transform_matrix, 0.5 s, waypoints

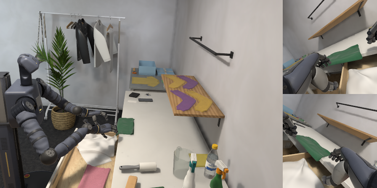R 608 -107 145, 43 34 -84, 82 25 52, 62, tips 15 8 124, 21 85 125, 4 85 125, -13 86 121, -27 88 109. L 562 83 145, 55 -5 -84, -82 -25 -52, 62, tips 15 -8 124, 21 -85 125, 4 -85 125, -13 -86 121, -27 -88 109. Base. Camera 472 -1645 1042, 21 91 -35, 98 -20 6
right matrix: -0.381 0.820 0.427 0.608 0.909 0.248 0.335 -0.107 0.169 0.516 -0.840 0.145; gripper: 0.062; thumb: 0.015 0.008 0.124; index: 0.021 0.085 0.125; middle: 0.004 0.085 0.125; ring: -0.013 0.086 0.121; little: -0.027 0.088 0.109
left matrix: 0.183 -0.818 0.546 0.562 -0.968 -0.248 -0.048 0.083 0.175 -0.520 -0.836 0.145; gripper: 0.062; thumb: 0.015 -0.008 0.124; index: 0.021 -0.085 0.125; middle: 0.004 -0.085 0.125; ring: -0.013 -0.086 0.121; little: -0.027 -0.088 0.109
base: 0.000 0.000 0.000

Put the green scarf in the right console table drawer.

right matrix: -0.166 0.716 0.678 0.591 0.976 0.019 0.218 -0.048 0.144 0.698 -0.702 0.147; gripper: 0.064; middle: 0.004 0.086 0.125; ring: -0.013 0.087 0.121; little: -0.027 0.089 0.109
left matrix: -0.108 -0.721 0.685 0.599 -0.984 -0.021 -0.177 0.161 0.142 -0.693 -0.707 0.139; gripper: 0.063; thumb: 0.015 -0.007 0.124; index: 0.021 -0.086 0.125; middle: 0.004 -0.087 0.125; little: -0.027 -0.089 0.109
base: 0.000 0.000 0.001
